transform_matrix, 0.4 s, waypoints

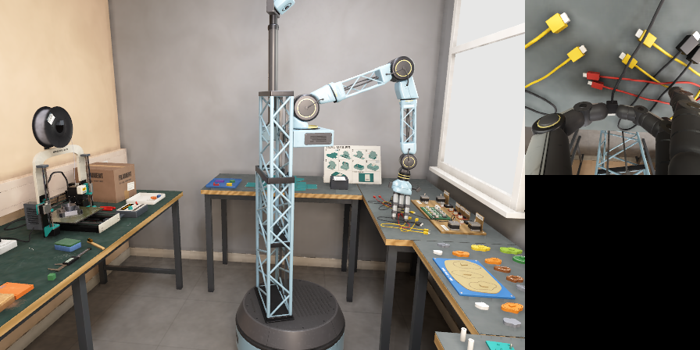R 545 -106 35, -15 4 -99, -31 -95 0, 11, tips 0 -19 157, 30 101 174, 0 15 159, -30 100 175. Base. Camera -506 -1774 635, 19 96 -21, 98 -19 0
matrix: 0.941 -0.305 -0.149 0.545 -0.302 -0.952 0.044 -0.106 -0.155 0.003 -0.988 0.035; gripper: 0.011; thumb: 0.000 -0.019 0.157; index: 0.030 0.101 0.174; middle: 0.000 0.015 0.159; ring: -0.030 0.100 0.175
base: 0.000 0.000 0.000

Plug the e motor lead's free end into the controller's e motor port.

matrix: 0.953 -0.261 -0.152 0.534 -0.259 -0.965 0.033 -0.134 -0.155 0.008 -0.988 0.065; gripper: 0.000; thumb: 0.000 -0.011 0.153; index: 0.030 0.100 0.174; middle: 0.000 0.004 0.153; ring: -0.030 0.096 0.176
